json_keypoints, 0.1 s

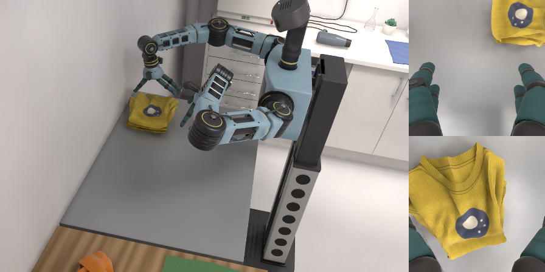R 552 -105 126, -21 0 -98, -97 13 21, 112, tips 19 -95 113, 19 94 113, -19 95 113, -19 -94 113. L 369 99 201, 42 -8 -90, 1 -100 9, 112, tips 18 66 131, 19 -66 131, -19 -66 131, -19 66 131. Base. Camera 184 1342 1152, 8 -76 -64, -98 -18 10
{"right": {"points": [577.4, -104.9, 243.7, 616.0, -113.9, 112.7, 488.4, -96.1, 140.0], "thumb": [18.6, -94.5, 112.9], "index": [18.6, 93.5, 113.5], "middle": [-18.6, 94.7, 112.8], "ring": [-18.6, -94.2, 113.3]}, "left": {"points": [318.3, 108.2, 308.8, 369.9, 33.5, 206.4, 368.6, 164.6, 194.7], "thumb": [18.2, 65.7, 131.3], "index": [18.6, -66.2, 131.4], "middle": [-18.6, -66.4, 131.4], "ring": [-18.6, 66.5, 131.4]}, "base": [0.0, 0.0, 0.000]}

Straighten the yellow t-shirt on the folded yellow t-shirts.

{"right": {"points": [577.3, -104.7, 243.7, 616.0, -113.8, 112.7, 488.4, -96.0, 140.0], "thumb": [18.7, -94.9, 113.2], "index": [18.6, 93.5, 113.4], "middle": [-18.6, 94.1, 113.2], "ring": [-18.6, -94.1, 113.5]}, "left": {"points": [317.9, 109.0, 309.3, 369.5, 34.2, 207.0, 368.2, 165.4, 195.2], "index": [18.6, -66.2, 131.5], "middle": [-18.6, -66.3, 131.5], "ring": [-18.6, 66.4, 131.5]}, "base": [0.5, 0.0, 0.000]}
